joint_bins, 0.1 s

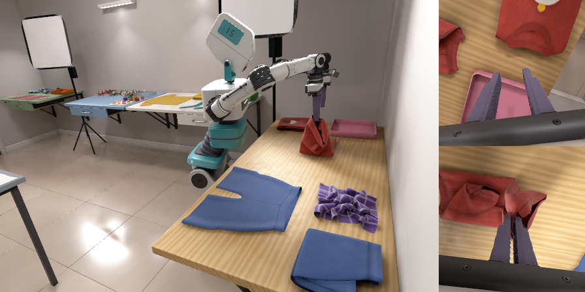R joints 126 27 -109 81 -64 93 62, 512 -161 971, 8 -4 -100, -23 -97 2, 6. L joints 113 28 -99 65 -72 100 -127, 558 208 944, 0 0 -100, -27 96 -1, 38. Torso joints 212. Base. Camera 415 -1455 1369, -27 89 -38, 96 26 -8

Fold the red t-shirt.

129 135 128 132 127 129 126 14 128 128 128 128 128 128 128 76 128 128 128 128
